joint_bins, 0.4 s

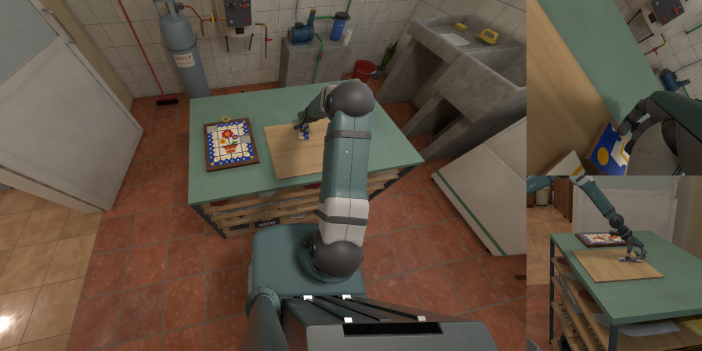R joints 6 50 88 2 -24, 724 -64 12, 6 -25 -97, 97 23 0, 32, tips 15 14 109, 15 80 110, 6 43 74. Torso joints 608. Base. Camera 7 172 723, 50 -1 -87, -2 -100 0

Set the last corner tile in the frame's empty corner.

128 128 128 128 128 37 129 140 126 130 117 125 128 128 126 128 128 128 128
